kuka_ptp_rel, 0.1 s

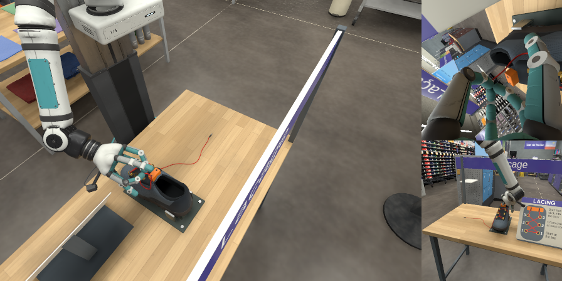R joints 49 63 83 86 60 123, 650 -343 219, 80 40 -45, -48 87 -8, 2, tips 0 -8 133, 90 -30 145, 5 9 135, -6 6 133, -94 -31 143. Torso joints 859. Base. Camera 1028 -482 849, -39 46 -80, 76 65 0

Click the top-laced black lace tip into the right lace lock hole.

PTP_REL {A1 -0.23, A2 0.44, A3 -0.01, A4 0.11, A5 0.97, A6 -0.09}
GRIP(0.0)
SET_middle({middle_x 0.7, middle_y 1.3, middle_z 1.1})
SET_ring({ring_x -0.1, ring_y 0.9, ring_z 0.9})
